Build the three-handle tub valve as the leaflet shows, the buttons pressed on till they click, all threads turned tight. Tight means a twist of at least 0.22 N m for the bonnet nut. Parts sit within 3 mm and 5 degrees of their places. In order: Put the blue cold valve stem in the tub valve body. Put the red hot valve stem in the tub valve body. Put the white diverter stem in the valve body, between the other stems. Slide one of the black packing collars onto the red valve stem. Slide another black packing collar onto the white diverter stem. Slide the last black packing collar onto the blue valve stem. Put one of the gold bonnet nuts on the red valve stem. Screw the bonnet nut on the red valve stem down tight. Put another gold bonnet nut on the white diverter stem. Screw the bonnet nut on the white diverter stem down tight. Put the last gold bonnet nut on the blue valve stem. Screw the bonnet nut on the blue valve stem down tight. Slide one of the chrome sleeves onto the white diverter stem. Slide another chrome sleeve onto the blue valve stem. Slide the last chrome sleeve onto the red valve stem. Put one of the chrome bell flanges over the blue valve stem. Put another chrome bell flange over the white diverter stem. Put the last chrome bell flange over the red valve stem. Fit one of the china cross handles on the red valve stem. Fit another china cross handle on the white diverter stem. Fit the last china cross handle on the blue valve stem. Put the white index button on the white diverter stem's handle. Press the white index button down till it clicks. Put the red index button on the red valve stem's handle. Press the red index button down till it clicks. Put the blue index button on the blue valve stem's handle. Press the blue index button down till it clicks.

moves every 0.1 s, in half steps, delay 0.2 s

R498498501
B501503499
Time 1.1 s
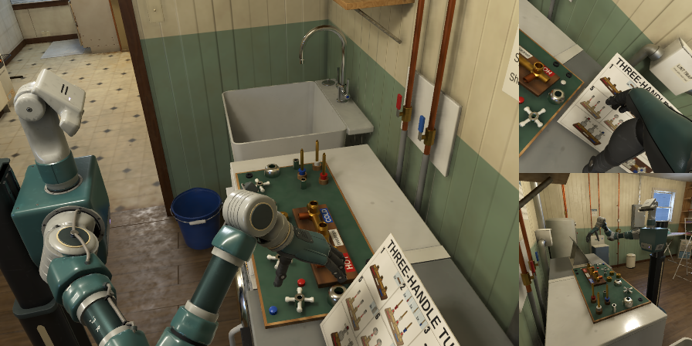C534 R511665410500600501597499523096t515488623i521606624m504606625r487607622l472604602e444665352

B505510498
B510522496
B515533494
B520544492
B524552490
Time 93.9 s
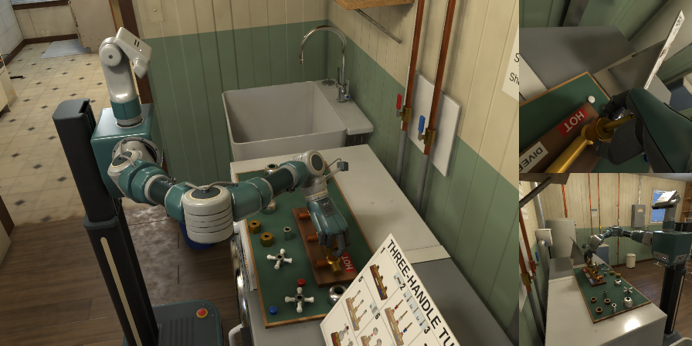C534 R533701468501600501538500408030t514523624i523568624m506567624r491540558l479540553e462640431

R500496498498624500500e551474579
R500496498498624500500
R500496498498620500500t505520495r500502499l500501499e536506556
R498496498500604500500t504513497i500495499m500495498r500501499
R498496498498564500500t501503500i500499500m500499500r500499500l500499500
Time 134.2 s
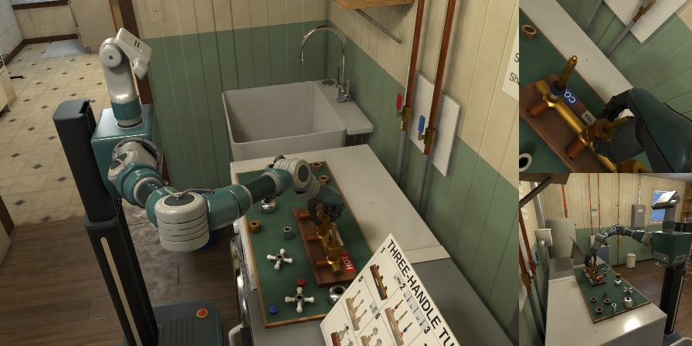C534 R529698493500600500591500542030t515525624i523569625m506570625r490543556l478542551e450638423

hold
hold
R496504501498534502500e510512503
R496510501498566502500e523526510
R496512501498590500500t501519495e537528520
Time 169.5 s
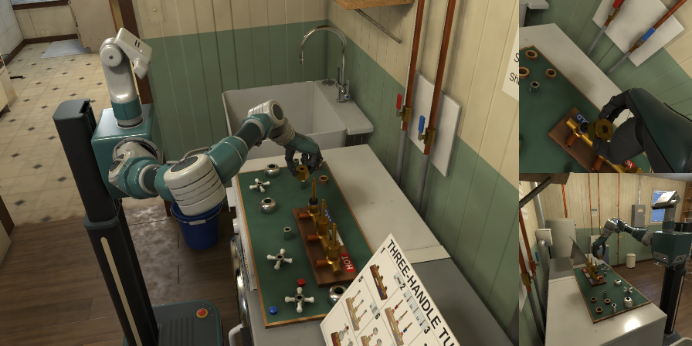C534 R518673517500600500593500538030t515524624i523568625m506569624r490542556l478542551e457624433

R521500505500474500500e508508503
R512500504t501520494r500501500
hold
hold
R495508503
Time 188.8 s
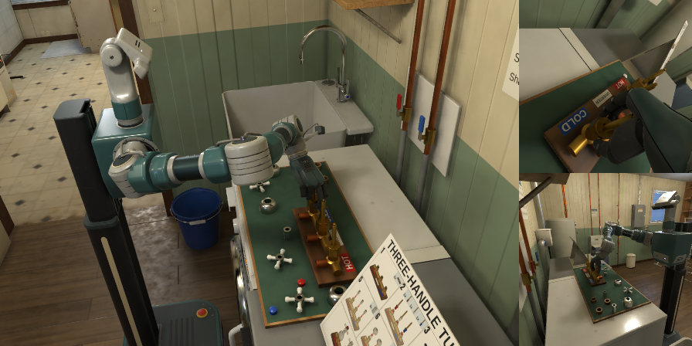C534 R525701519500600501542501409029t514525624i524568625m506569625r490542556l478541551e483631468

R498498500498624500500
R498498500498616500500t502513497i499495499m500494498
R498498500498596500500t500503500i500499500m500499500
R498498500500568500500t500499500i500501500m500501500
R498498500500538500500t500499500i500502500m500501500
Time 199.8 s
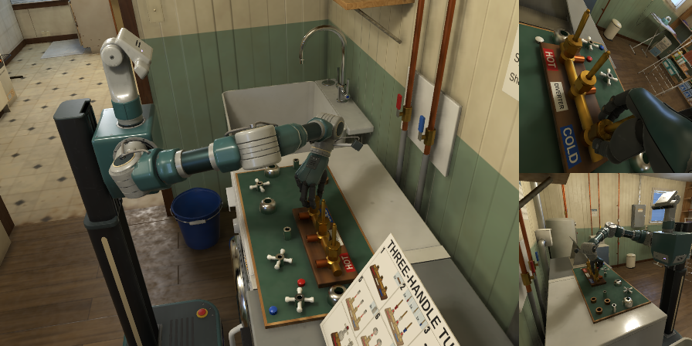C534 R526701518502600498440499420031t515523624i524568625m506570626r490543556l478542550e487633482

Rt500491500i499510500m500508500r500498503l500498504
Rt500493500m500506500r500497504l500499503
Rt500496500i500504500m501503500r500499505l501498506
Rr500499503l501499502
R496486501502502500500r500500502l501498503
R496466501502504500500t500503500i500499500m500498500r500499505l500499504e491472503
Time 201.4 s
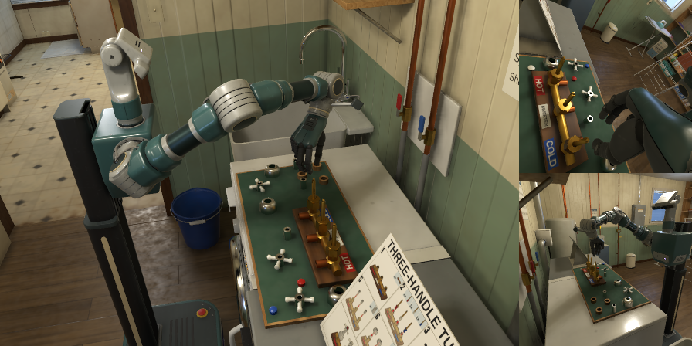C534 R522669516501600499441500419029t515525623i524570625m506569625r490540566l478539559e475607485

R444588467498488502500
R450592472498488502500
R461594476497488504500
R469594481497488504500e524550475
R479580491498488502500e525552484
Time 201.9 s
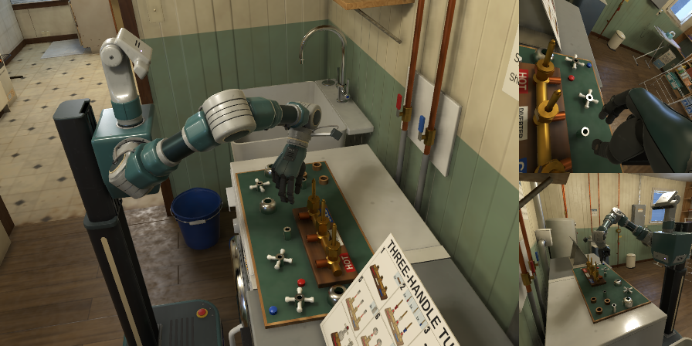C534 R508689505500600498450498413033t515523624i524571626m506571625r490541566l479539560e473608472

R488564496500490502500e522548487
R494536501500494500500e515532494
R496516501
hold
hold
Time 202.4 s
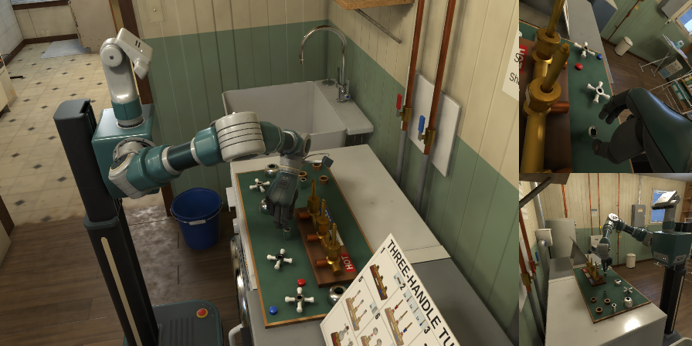C534 R504707503498600497458496409033t515523624i524571626m506571626r490541566l479539560e479619469

R500512500498500500500
R502526498t500502500i500499500m500499500
R500536498e513532496
R500534500i500499500e514540490
R498528502e511534492
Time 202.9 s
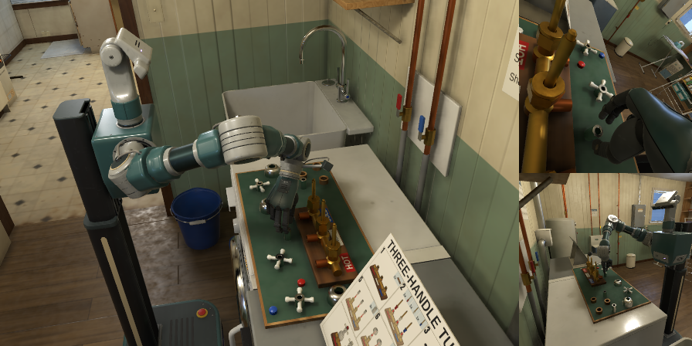C534 R504711502498600496458495409032t515523624i524570626m506570626r490541566l479539560e480621469

R498518502498500498500e508520501
R498508502
hold
hold
Rt500503500i500497500m500497500
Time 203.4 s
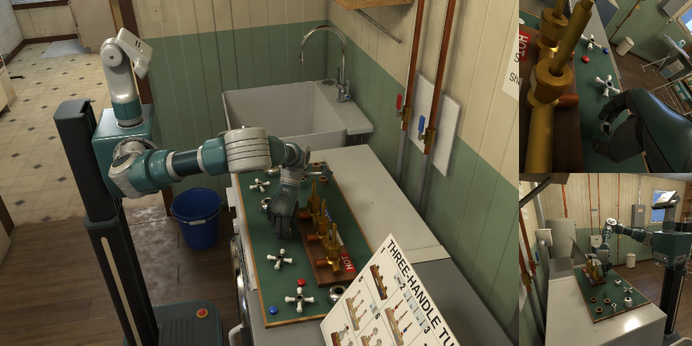C534 R504716502499600495458495409030t515524624i524570626m506570625r490541566l479539560e482627468

Rt500505500i500495500m500495500
Ri500495500m500495500
Rt500505500i500494500m500494500
Rt499504500i500494500m500494500
Rt499504500i500494500m500494500
Rt499500500i500494500m500500499
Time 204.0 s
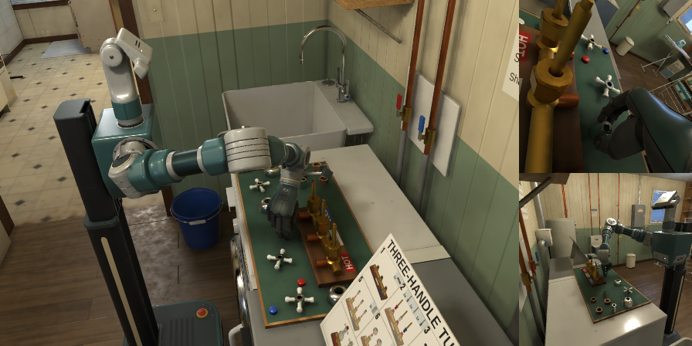C534 R504716502499600495458495409018t516530625i524563626m506563626r490541566l479539560e482627468

Rt500505498i500498499m500498498
Rt501511497i499497499m500495498r500500498l500500498
Rt502516496i499496498m499493498r500500497
R498498502t502512497i499496498m499494498l501500497
R498486502i499495498r500500497
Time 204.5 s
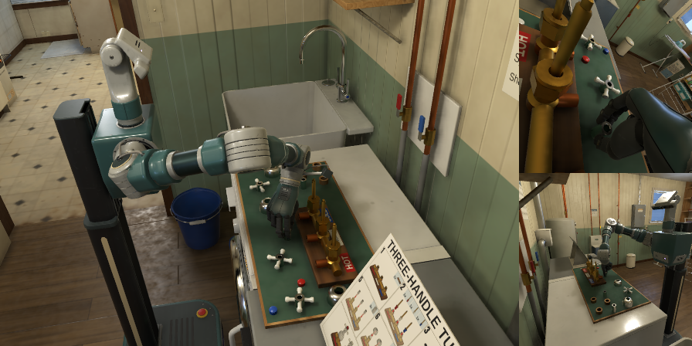C534 R504716502499600495458495409015t515531624i524560626m507561625r490541565l479539559e482627468

R498472502500498500500t501510497r500500497l501501497
R500456502500492500500t500510497
R502446500500484500500r500500497l500500498
R509428497500474500500l500500498
R517412495500468500500r500501497l500500498
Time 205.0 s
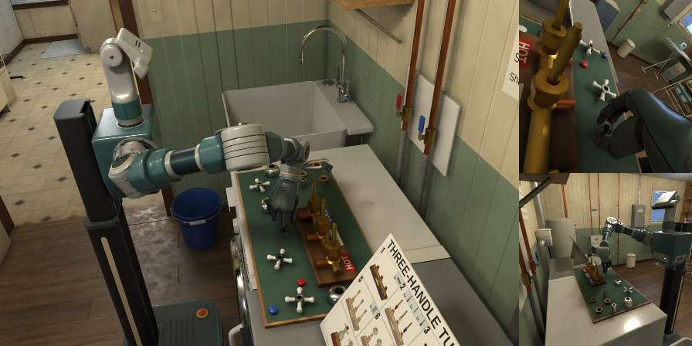C534 R505710502499600495461495408014t516531624i524560625m506561625r490541561l479540555e481624467

R528398492500464500500
R536392487500464500500r499501498l500501498e466452485
R547392485500464500500e466454487
R553398484498464500500t500512496i499493498m500494498r499501498
R562410481498464500500t500514496m500493498l500501499
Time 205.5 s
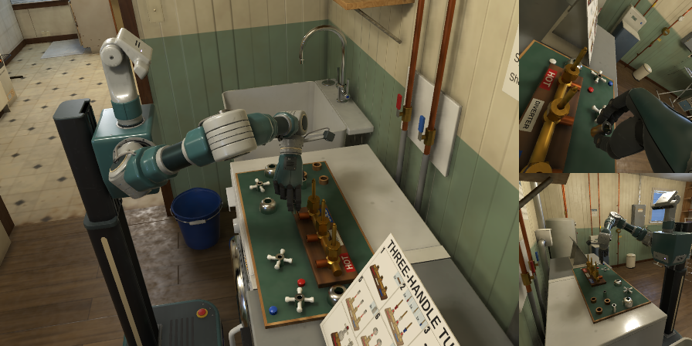C534 R511687499500600495488495401014t516531624i524560625m506561625r490541557l479540552e474614463

R564428477500466500500i499492497m500493497r500501499
R558464479500470498500
R545496485500476498500r500501500
R525512494498486498500t500515495i498494498
hold
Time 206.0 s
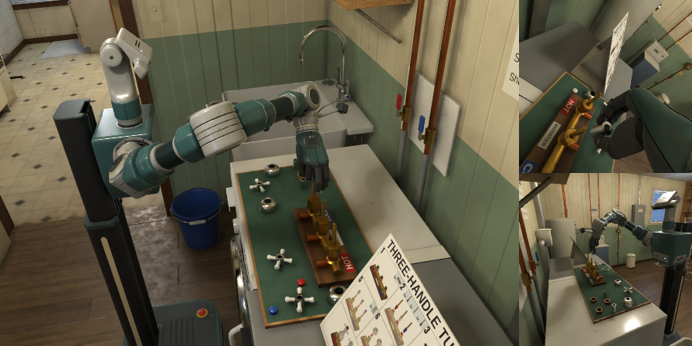C534 R526670494501600495517495402014t515531624i524559625m506561625r490542556l478542551e468608460

hold
hold
hold
R498506502
R499516504
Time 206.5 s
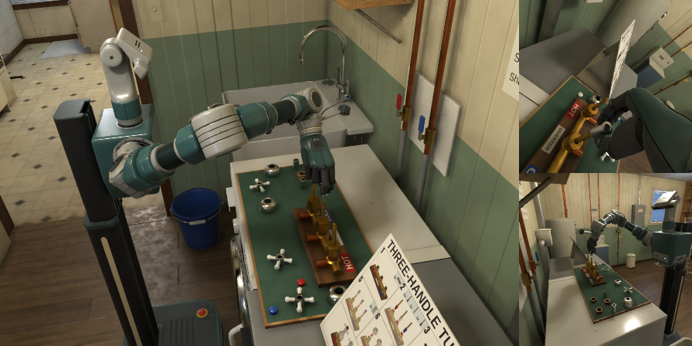C534 R529671494502600495521494402014t515532624i523560625m506561625r490543556l478542551e469609459

R497524504
R497526504
R498532502
R498538502
R498548502
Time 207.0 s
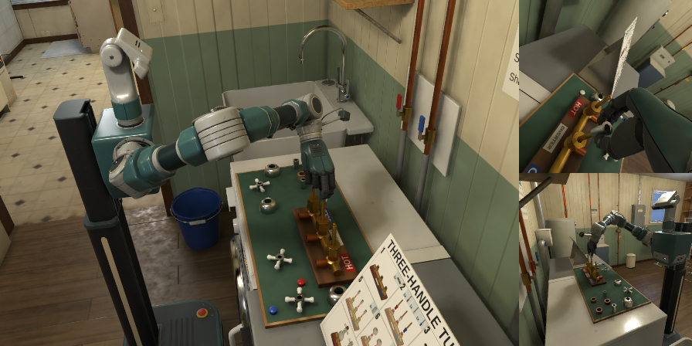C534 R529676494502600495521494402014t515532624i523560625m506561625r490543556l478542551e470611459

R498554502e514518504
R498552502
R497544504
R495534503
R496524501
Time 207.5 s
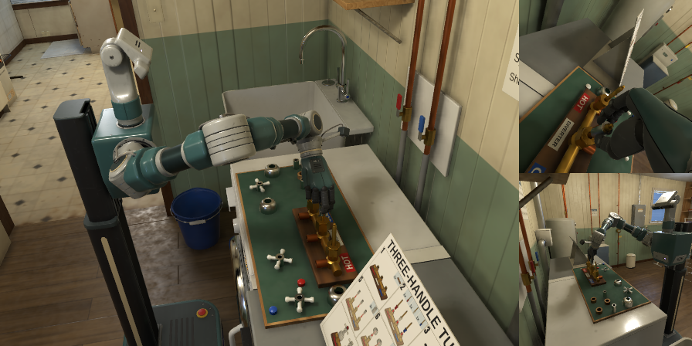C534 R529689494502600495521494402014t515532624i523560625m506561625r490543556l478542551e473615460

hold
R498502502
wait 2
Rt500507498i500496499m500496499
Rt501500500i500500501m500499500
Rt500499500i500501500m500501500
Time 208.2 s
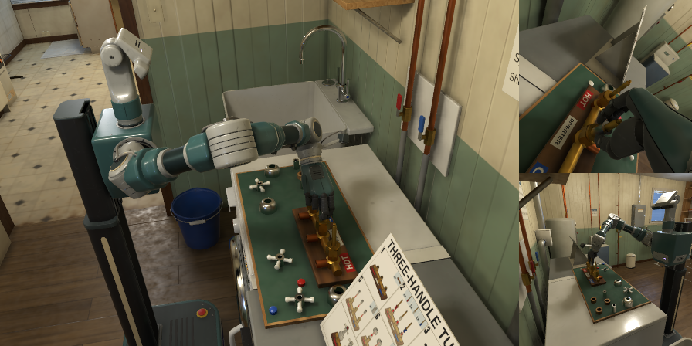C534 R529693494502600495521494402014t515532624i523560625m506561625r490543556l478542551e474617460

Rt500499500i499502500m500502500
Rt499498500i500502499m500503500
Rt500498500i500503500m500503500
Rt500495500i500506500m500505500r500498503l500499503
Rt500497500i500505500r500497504
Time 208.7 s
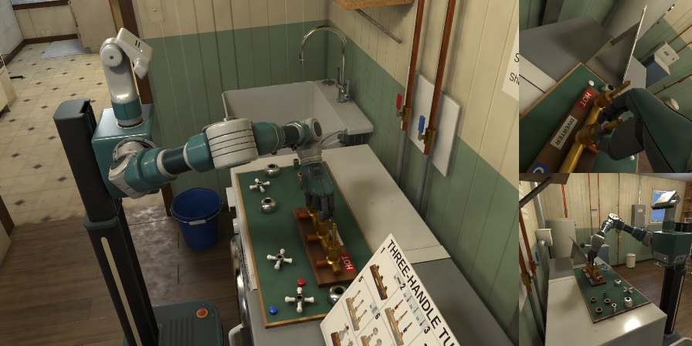C534 R529693494502600495521494402018t515529624i523562625m506563626r490543556l478542551e475617460

Rr500499505l501498506
Rr500499503l500499504
R498488502t500497500i500503500m500503500r500500502l500500503
R498470502r500500502l500500502
R498446502r500500502
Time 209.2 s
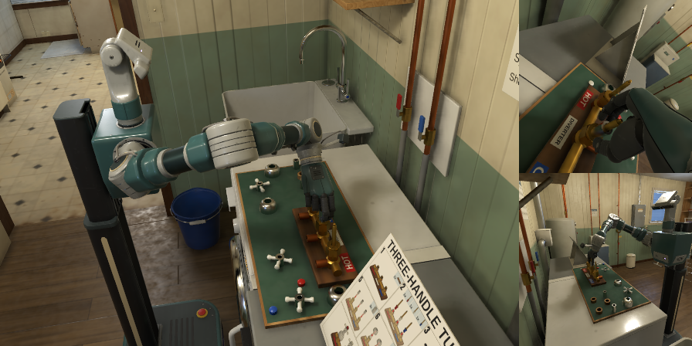C534 R529693494502600495521494402027t515526624i523568625m506568626r490541561l478540556e475617460

R498426502r500500502
R498408502r500500502l501500501
R498392502r500500502
R497390510500496500500r500500502l501500501e474458508
R494402523500486500500e478460513
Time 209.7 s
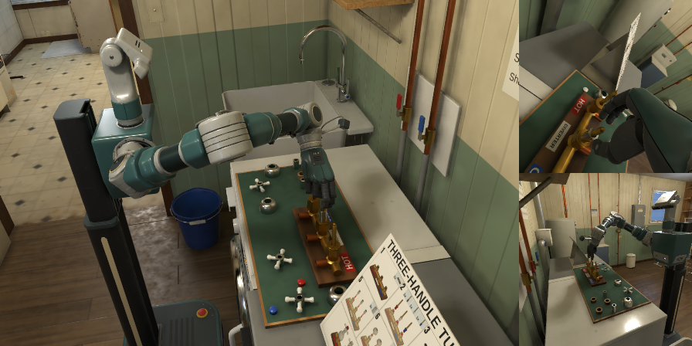C534 R529679494502600495521495402033t515523624i523571625m506571626r490540564l478540558e471612459

R492438549500476500500l500499501e488472523
R488484579500468500500e505488533
R486526601500464500500e520500543
R486546605500462500500e526506544
R486558601500462500500
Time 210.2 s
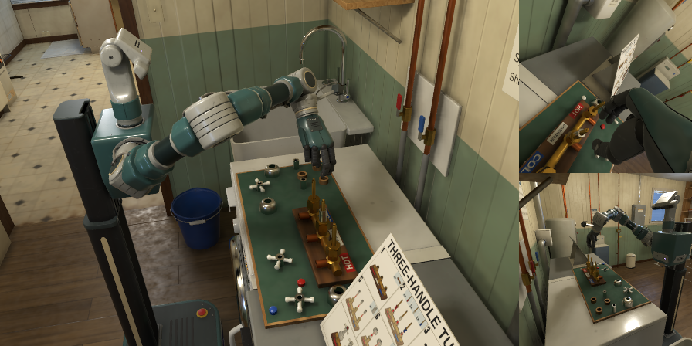C534 R528661502502600495534495406033t515523624i523571625m506571626r490540566l479539560e467604464

R485562595500462500500
R486568591500462500500
R486570589502462500500
R487572587502462500500
R487572587502460498500
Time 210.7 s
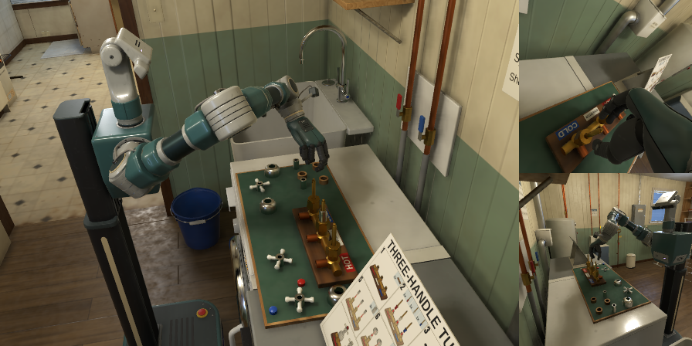C534 R525675527504600495563494422033t515523624i523571625m506571626r490540566l478539560e474607475

R487574587500460498500
R487574587500462500500
R487572583500462500500e530554545
R488568579502462500500e528558539
R487558569502466500500e521548534
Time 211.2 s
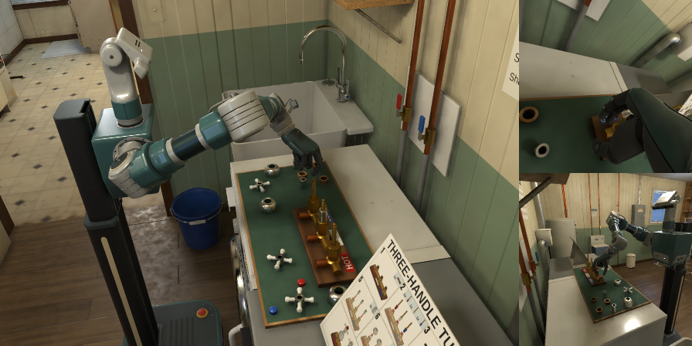C534 R522693549505600497585495447033t515523624i523571625m506571626r490540566l478539560e481615488

R489542557502470498500
R492526539500480498500
R495510519
R499500506500498500500
hold
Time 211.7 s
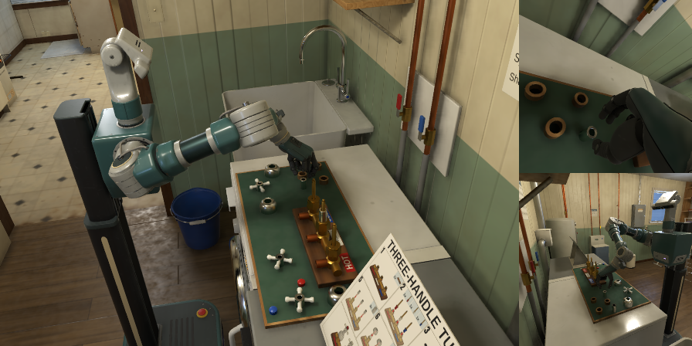C534 R520707565505600499596495472033t515523624i523571625m506571626r490540566l478539560e485625496

hold
hold
hold
R498516500
R500530500m500499500e510530500
R500540500t500505499i500498500m500497499l500500499e512536502
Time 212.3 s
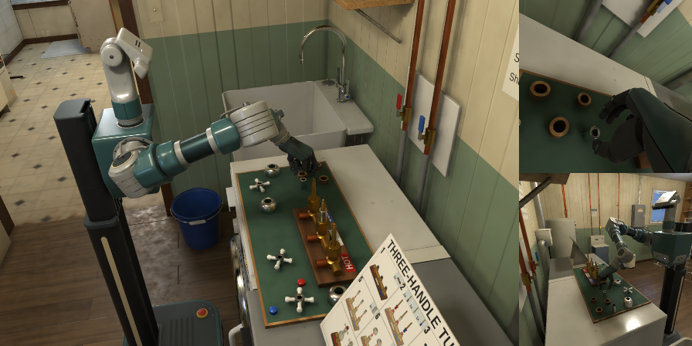C534 R520707565505600499596495473033t515523624i523571625m506571626r490540566l478539560e485625496

R500536502t500501500i500499500m500498500l501500500e510532503
R496530501t500505499i500498499m500497499l500500499e508526503
R496520501t500499500i501500500m500501500l501500500e508528499
R498510502m500501500e506522499
Rt500498501i500501501
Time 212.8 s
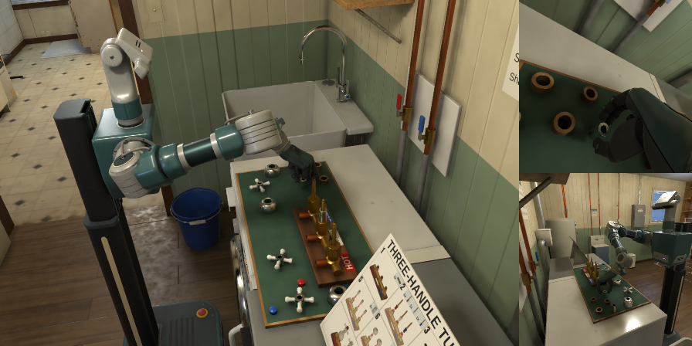C534 R520715565505600499596495473029t515525624i523569625m506569625r490540566l479539559e487632497

R498500502
Rt500501500i500497500m500498500
Rt500505500i500494500m500495500
Rt500506500i500494500
Ri500494500m500495500
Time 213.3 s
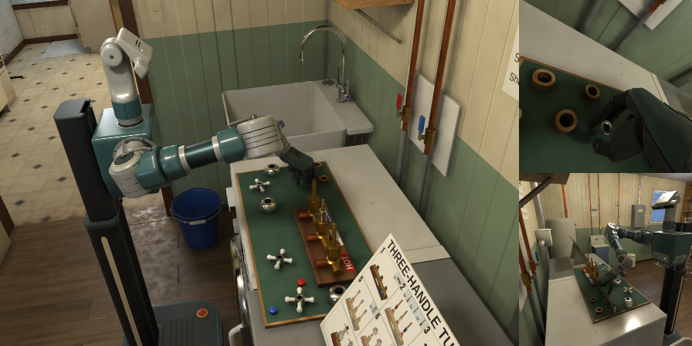C534 R520716565505600499596495473030t515525624i524569626m506569625r490540566l479539559e488634496

Rt500504500i500494500m500495500
Rt500504500i500494500m500495500
Rt500499500i500499500m500495500
Rt500502499i499497499m500499500
Rt501508498i499495498m500498499r500500499
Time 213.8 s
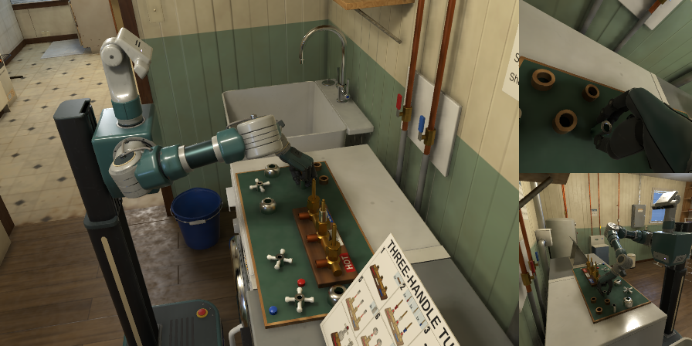C534 R520716565505600499596495473016t515530625i524561626m506562625r490540566l479539559e488634496

Rt501514496i499493498m500497498r500500497l500500498
R498498502t501513497i499494498
R498488500m500496498r500500497l501500497
R499476496i499493498r500500497
R499468482m500495498l501501497
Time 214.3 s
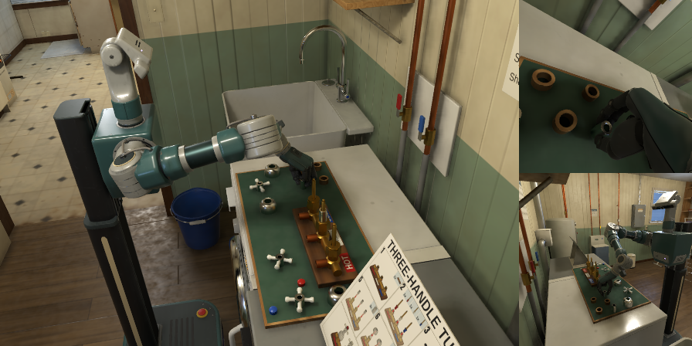C534 R520716565505600499596495473014t514531624i524560626m506561625r490540564l479539558e488634496

R502468464r500500497
R504454448t502512497i498493498l500500498
R504440438r500501497l500500498
R504420434l500500498
R504412432
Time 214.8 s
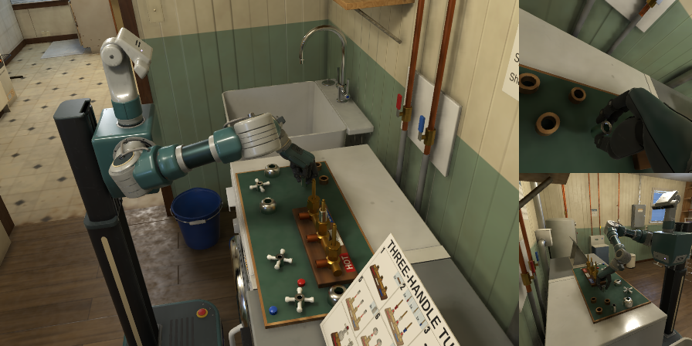C534 R521709559505600499596495473014t514531624i525560626m506561625r490540560l479540554e487629489

R504406432r500501498l500501499
R504406432500498500500t502513496i499492497l500501499
R504406432
R505410430r499501499l500501499e452468428
R505422426m500494498
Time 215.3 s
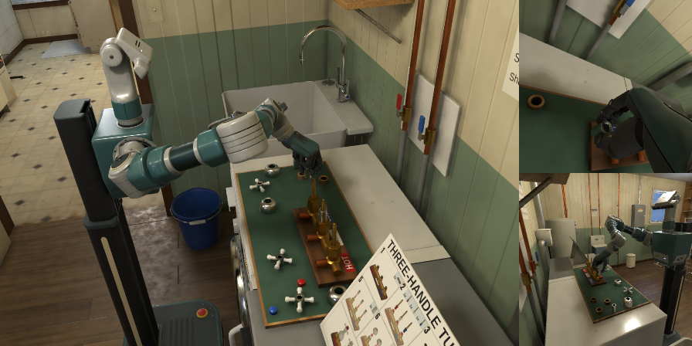C534 R523687541505600499596495474014t515531625i524560626m506561625r490542557l479540552e479619469

R505438426
R504470434t502514496
R504496448m499494497
R500508472r500501500
hold
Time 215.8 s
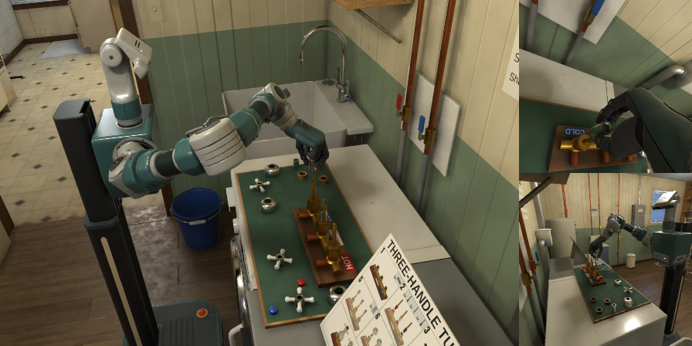C534 R524670523505600499596495474014t515531624i525560626m507560625r490542556l478541551e468615451

R498500502
hold
hold
hold
R495506503
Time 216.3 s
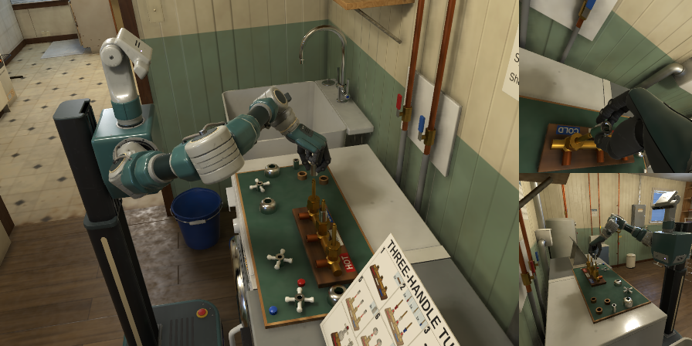C534 R525672519505600499596495474013t515531624i525560626m506560625r490543556l478541551e466616448

R493514505
R495522505
R497526504
R498532502
R498538502
R498546502
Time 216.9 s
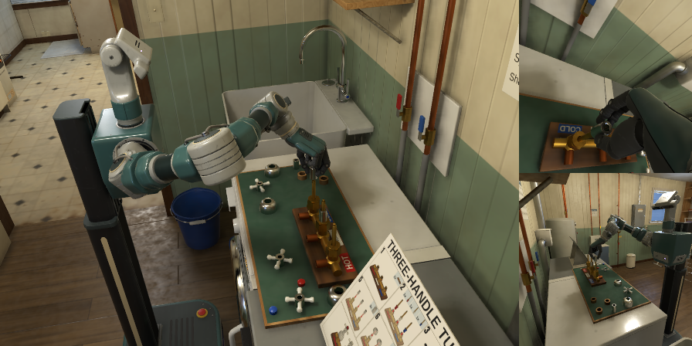C534 R524675519505600499596495474013t515531624i525560626m506560625r490543556l478541551e468618448

R498554502e512518502
R498554502
R498546502
R498534502
R498522502
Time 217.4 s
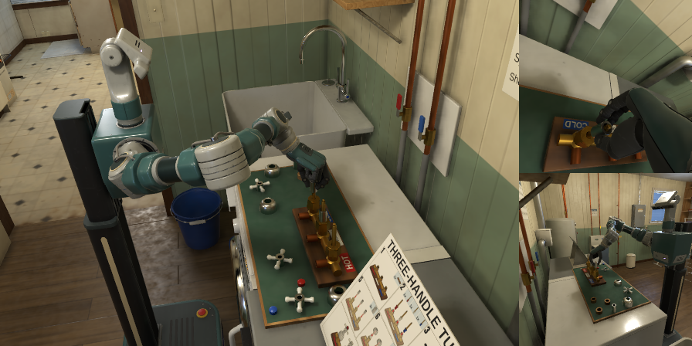C534 R525687519505600499596495474013t515531624i525560626m506560625r490543556l478541551e470622449

R496512501
hold
hold
hold
hold
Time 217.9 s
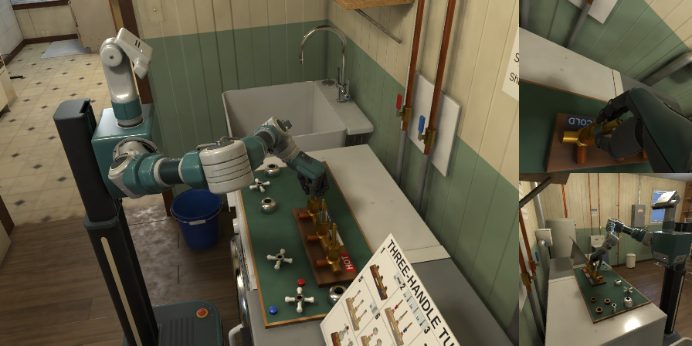C534 R525693519505600499596495474013t515531624i525560626m506560625r490543556l478541551e472624449

Rt501507498i499496499m500497499
Rt500501500i500499500m500499500
Rt500499500i500501500m500501500
Rt500498500i500502500m500502500
Rt500498500i500502500m500502500
Rt500497500i500503500m500503500
Rt500495500i500507500m500506500r500498503l500500502
Rt500497500i499506500r500499503l500499503
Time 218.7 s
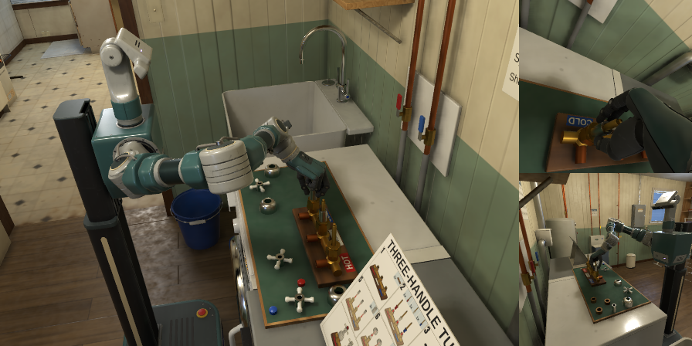C534 R524693519505600499596495474018t514529625i525562626m506562625r490543556l478541551e472624449

Rr500498507l501498506
Rt501500500
Rm501500500r500500504l500500503
Rr500500502l500500502
R500488502t500498500i500502500m500503500r500500502l500500502
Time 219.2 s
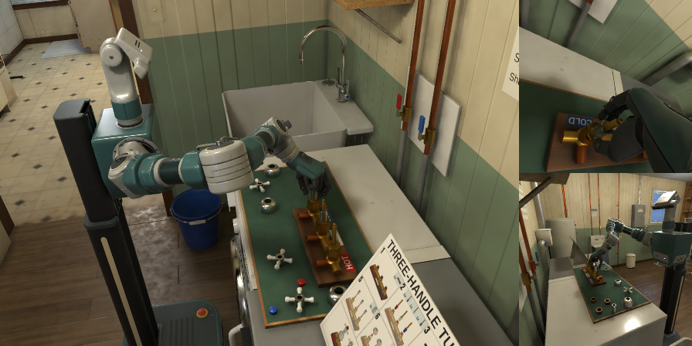C534 R524693519505600499596495474028t514525625i524569626m506568625r490541562l479539556e472624449

R500470502m500503500
R498446502t500498500
R498426502r500499501
R497410504l501500501
R499396508500498500500e476458500
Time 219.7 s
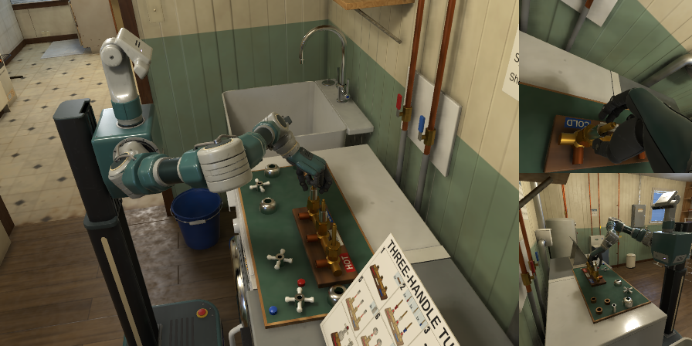C534 R525688519505600499596495474032t515523625i524570626m506571625r490541565l478539559e470622449

R493416533498494500500
R489462573498494500500
R488512605498494500500
R489538614500494500500
R487550609500494500500
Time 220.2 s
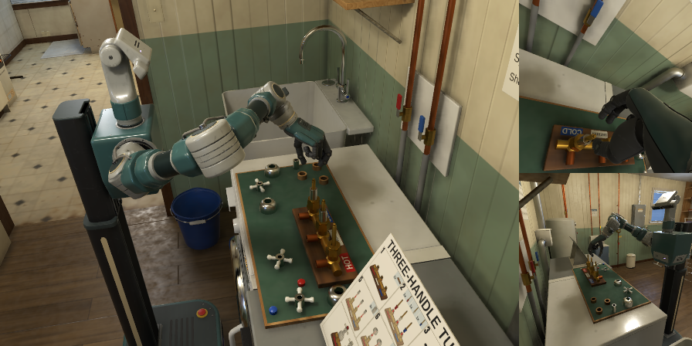C534 R523669525506600499597494477033t515523625i524571626m506571625r490540566l479539560e468613453

R484556603500494500500e539510591
R484562601500494498500e534516592
R487566599500492498500e532524592
R487568597500492500500
R487568597500494500500
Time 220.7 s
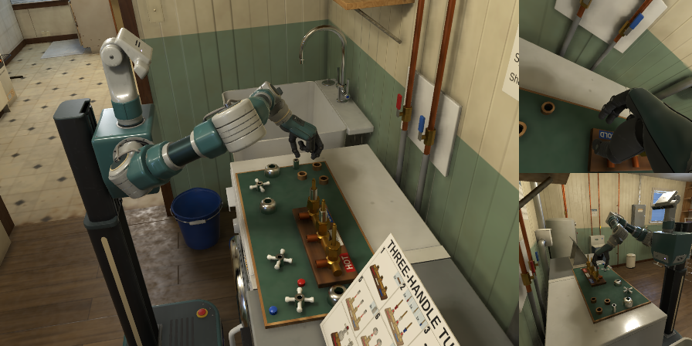C534 R521681552505600498598494482033t515523625i524571626m506571625r490540566l479539560e479615477

R487568597502494500500
R487566599502494498500
R487558599500494498500
R485550599500494498500e504556590
R487538587500494500500e505566570
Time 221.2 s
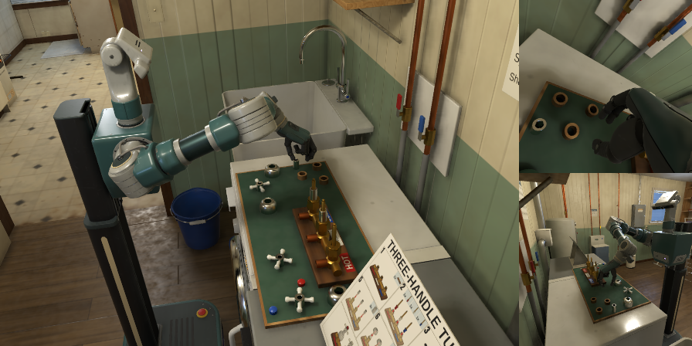C534 R518698576505600499599495488033t515523625i524571626m506571625r490540566l479539560e485624500

R489526569500494500500e506570552
R493514543e503550531
R495504521
hold
R498498500
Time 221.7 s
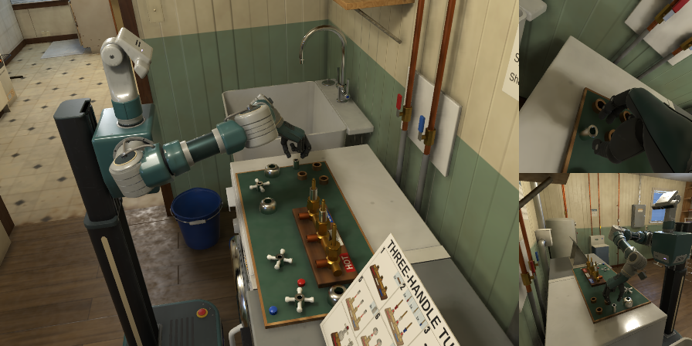C534 R515707596505600499600495492033t515523625i524571626m506571625r490540566l479539560e485638517

hold
hold
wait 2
R498498498
hold
hold
